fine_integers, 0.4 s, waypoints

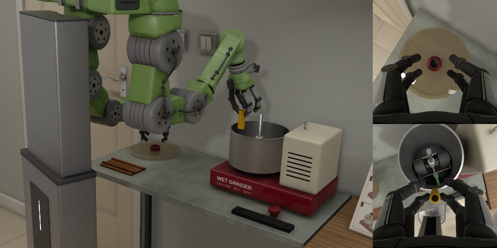R 550 -64 318, 33 0 -94, 1 -100 0, 36, tips 19 -26 147, 18 26 146, -18 16 148, -18 -17 148. L 515 449 75, 31 33 -89, 74 -67 0, 56, tips 19 36 146, 18 -36 146, -18 -36 147, -18 36 146. Base. Camera -639 -1288 784, 58 76 -30, 80 -60 3
54964,-6359,31784,-30959,-192,-5287,3648,1856,-2643,14660,1842,2606,14634,-1842,1639,14815,-1842,-1690,14784,51497,44911,7514,-26397,-11690,-6374,5569,1873,3583,14607,1842,-3586,14647,-1842,-3604,14654,-1842,3582,14623,0,0,0

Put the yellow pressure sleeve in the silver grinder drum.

65012,-4609,37177,-30069,-4498,-5243,3680,1855,-2627,14644,1842,2634,14629,-1842,-214,14054,-1842,198,13997,51526,44910,7486,-26401,-11692,-6367,5625,1874,3520,14605,1842,-3623,14651,-1842,-3641,14658,-1842,3545,14625,-4,-4,0
